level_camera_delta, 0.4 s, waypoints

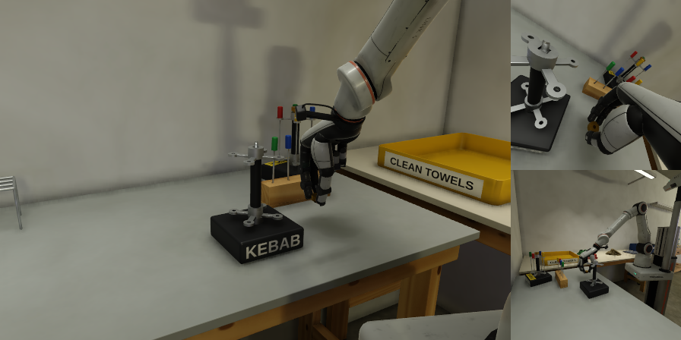R 139 326 884, 0 100 0, -26 0 97, 20, tips 21 43 177, 33 83 178, 9 87 178, -14 60 81, -31 59 73. Camera 417, 0 30 96, 100 -1 0

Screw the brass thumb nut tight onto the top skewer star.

R495480500500485501485t501509498i499496498m499496499r500501500l501499500
